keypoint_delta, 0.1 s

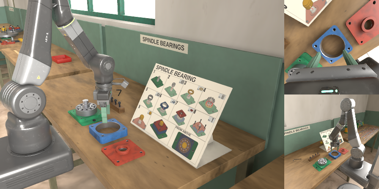R -160 491 1011, -1 100 0, -1 0 -100, 74. Base. Camera 576, -1 37 93, 100 2 0

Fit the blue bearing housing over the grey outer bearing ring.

R504505495500501499500500499 B500500500
